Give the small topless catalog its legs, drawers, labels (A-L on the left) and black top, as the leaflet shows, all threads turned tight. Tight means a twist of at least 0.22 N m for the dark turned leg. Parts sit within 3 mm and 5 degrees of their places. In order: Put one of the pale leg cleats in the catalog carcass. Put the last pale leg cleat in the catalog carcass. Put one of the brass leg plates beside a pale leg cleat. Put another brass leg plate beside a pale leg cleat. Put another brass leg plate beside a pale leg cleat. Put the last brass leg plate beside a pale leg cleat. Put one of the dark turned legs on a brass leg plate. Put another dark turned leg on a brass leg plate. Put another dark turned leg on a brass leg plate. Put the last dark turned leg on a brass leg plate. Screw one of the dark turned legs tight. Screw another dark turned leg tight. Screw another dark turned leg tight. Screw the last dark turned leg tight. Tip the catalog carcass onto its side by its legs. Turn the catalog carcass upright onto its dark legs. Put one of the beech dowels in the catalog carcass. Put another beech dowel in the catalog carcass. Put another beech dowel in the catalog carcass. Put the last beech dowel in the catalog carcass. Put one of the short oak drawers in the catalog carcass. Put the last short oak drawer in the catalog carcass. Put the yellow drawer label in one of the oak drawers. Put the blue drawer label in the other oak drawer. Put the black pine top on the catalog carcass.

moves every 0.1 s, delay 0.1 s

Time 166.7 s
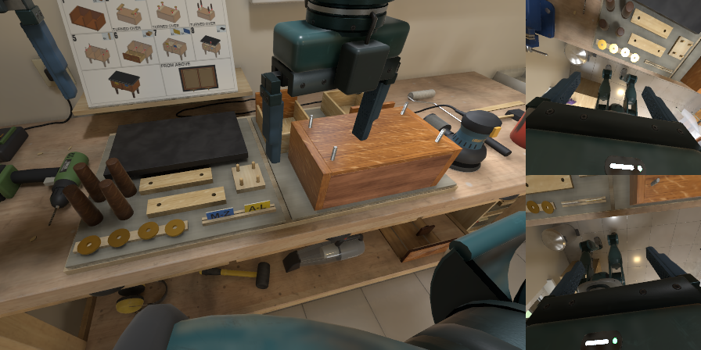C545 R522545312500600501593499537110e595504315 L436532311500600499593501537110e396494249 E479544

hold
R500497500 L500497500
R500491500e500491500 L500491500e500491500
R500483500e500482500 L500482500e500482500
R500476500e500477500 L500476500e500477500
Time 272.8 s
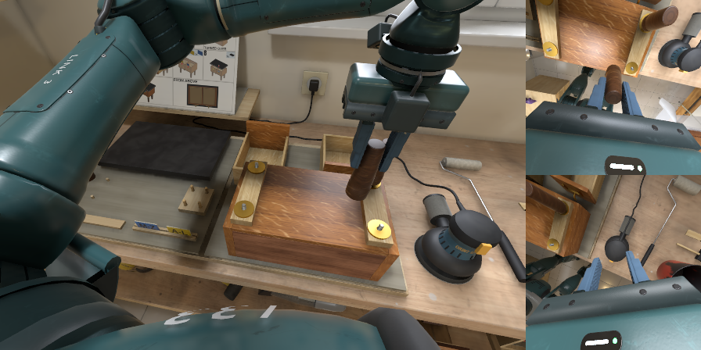C546 R611559322486595529590500544045e631523234 L545559315500600500598500482028e473519334 E526545

L525521493
L516527496
L509529498
L504521499
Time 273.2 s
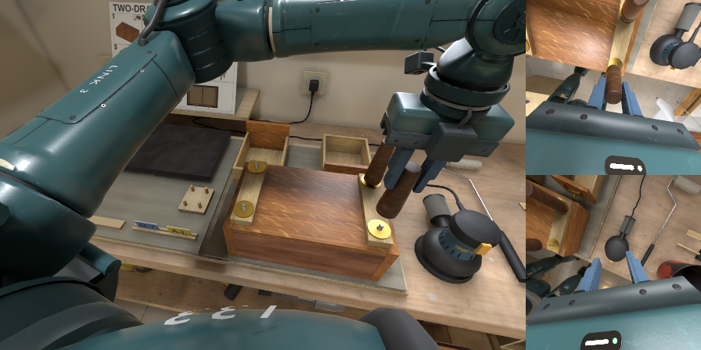C546 R610559322486595529590500544045e631523234 L556567311501600500598499482028e484523331 E526545

L501511500
L500504500
L499502500
hold
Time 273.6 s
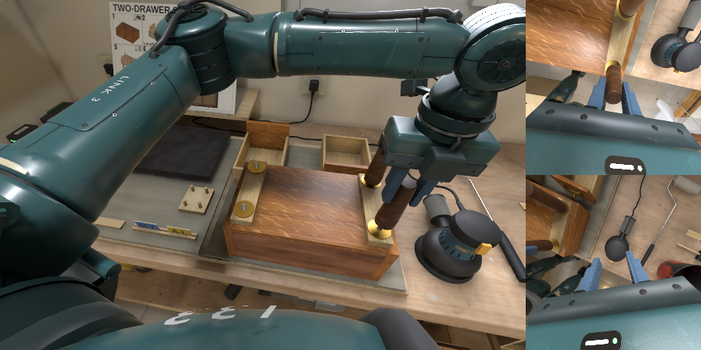C546 R611559322486595529590500544045e631523234 L557574311501600500598499482028e485526331 E526545

L500500500
hold
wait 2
L500501501500501501500
L500503501499501501500
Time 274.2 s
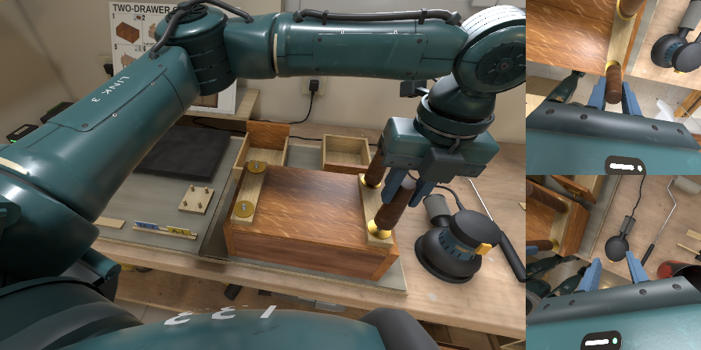C546 R611559322486595529590500544045e631523234 L557574311501600500598499482028e485526331 E526545

L500505500
L500505500
L500505500
L500506500
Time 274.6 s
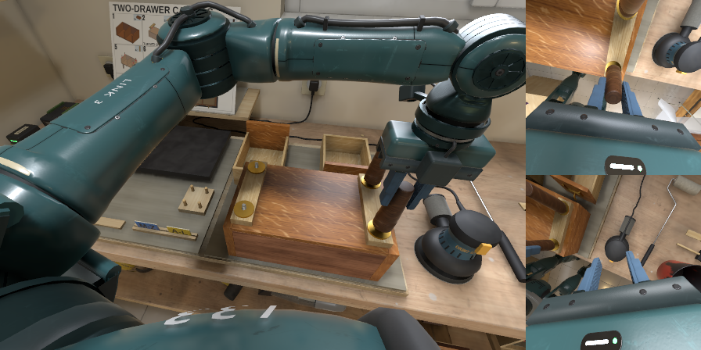C546 R611559322486595529590500544045e631523234 L557576311500600499598500481028e485527331 E526545

L500506500
L500504500
hold
hold
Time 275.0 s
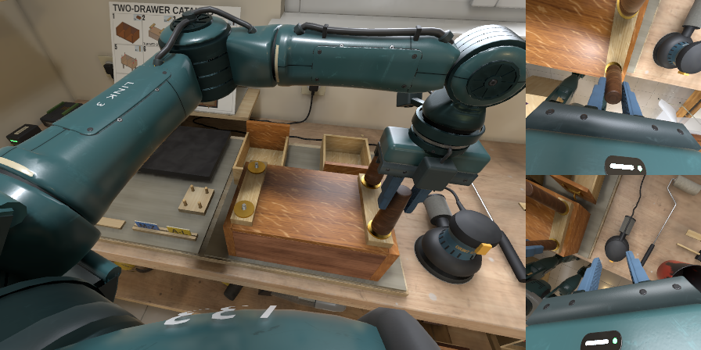C546 R611559322486595529590500544045e631523234 L557578311500600499598500481028e485528332 E526545

L500501500500500500517
hold
hold
hold
hold
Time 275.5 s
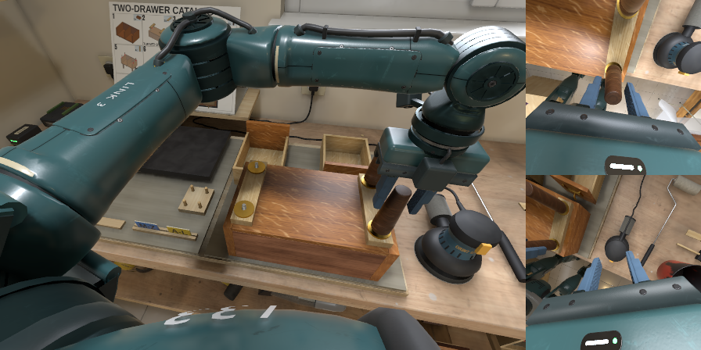C546 R611559322486595529590500544045e631523234 L557578311500600499598500481043e485528332 E526545

hold
L500495500
L500486500e501489498
L500476501
L498467501
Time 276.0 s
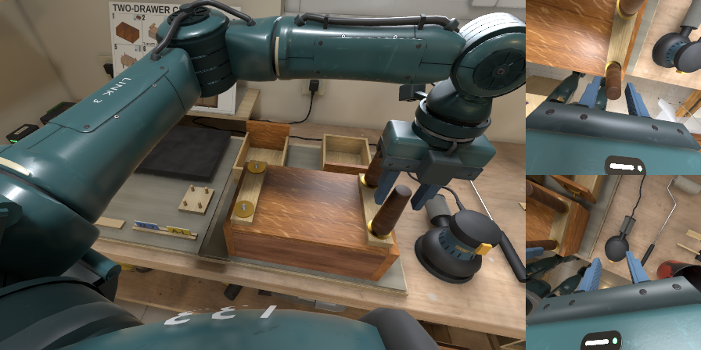C546 R611559322486595529590500544045e631523234 L557574311500600499598500481045e485527331 E526545

L491468503
L479478507
L466493512
L456504516
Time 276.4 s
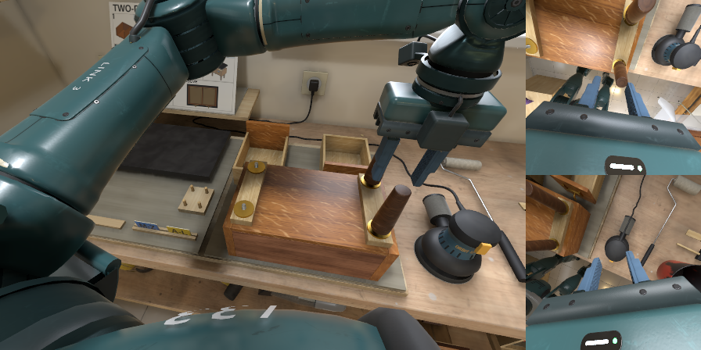C546 R610559322486595529590500544045e631523235 L551563313500600500598500481045e481521332 E526545

L451510518
L449511519e447508509
L449511518e445508505
L449511518e445509501
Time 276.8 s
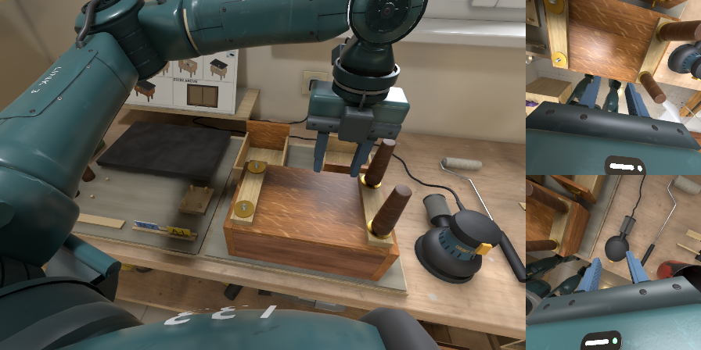C546 R611559322486595529590500544045e631523234 L530567321501600500598499481045e461524337 E526545

L449511518e446511497
L449511519e447509492
L449511518
L450510518
